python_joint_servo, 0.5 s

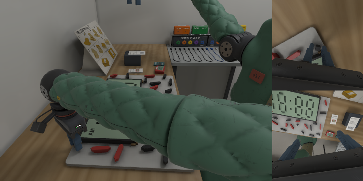R joints -4 126 31 110 -47 98 -146, 556 -419 408, 0 0 -100, 0 -100 0, 110. L joints 102 17 -103 77 103 -83 84, 892 -36 34, 0 0 -100, 43 -90 0, 24. Torso joints 464. Camera 832 403 450, -28 -82 -50, -94 33 -3
right.servo_j([-0.065, 2.198, 0.547, 1.913, -0.827, 1.714, -2.542])
right.gripper.move(0.110)
left.servo_j([1.782, 0.304, -1.795, 1.350, 1.796, -1.454, 1.459])
left.gripper.move(0.024)
torso.move(0.464)

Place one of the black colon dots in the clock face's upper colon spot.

left.servo_j([1.781, 0.303, -1.795, 1.349, 1.795, -1.452, 1.459])
left.gripper.move(0.000)
